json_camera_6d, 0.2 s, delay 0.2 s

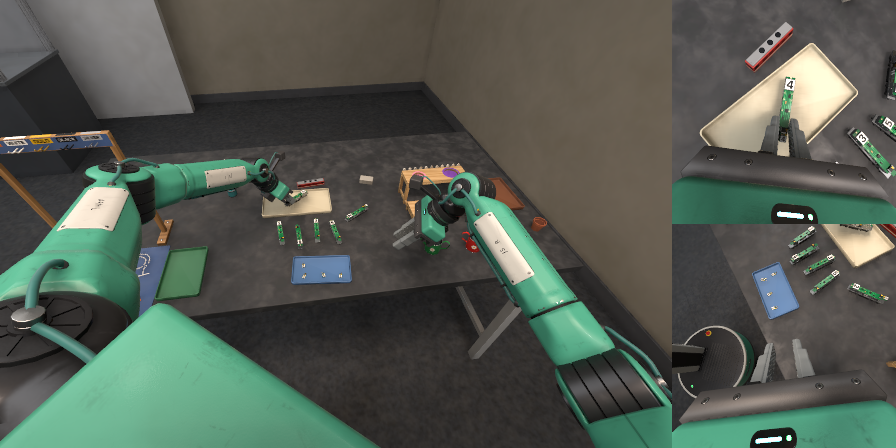R 157 38 747, -56 49 66, 19 -70 69, 26. L -160 -86 1039, 37 32 87, 72 50 -48, 14. Camera 726, 0 -70 -72
{"right": {"position": [0.157, 0.038, 0.747], "rotation": [-0.804, -0.511, -0.304, 0.188, -0.704, 0.685], "gripper": 0.026}, "left": {"position": [-0.160, -0.086, 1.039], "rotation": [0.589, -0.807, 0.049, 0.720, 0.497, -0.484], "gripper": 0.014}}

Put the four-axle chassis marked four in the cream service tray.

{"right": {"position": [0.157, 0.038, 0.747], "rotation": [-0.804, -0.511, -0.304, 0.188, -0.704, 0.685], "gripper": 0.026}, "left": {"position": [-0.160, -0.082, 1.042], "rotation": [0.589, -0.807, 0.048, 0.720, 0.497, -0.484], "gripper": 0.000}}
